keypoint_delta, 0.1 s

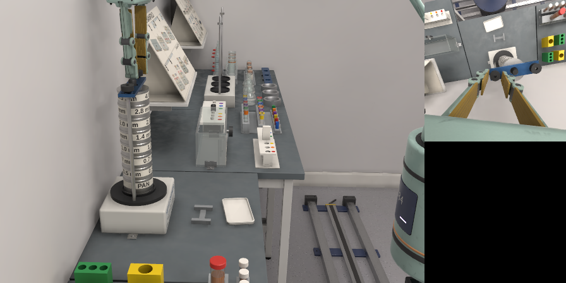R -195 301 1264, 0 100 0, -35 0 -94, 40. Camera 703, 0 37 93, 100 0 0

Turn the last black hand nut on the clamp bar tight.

R500500500494500482507500518
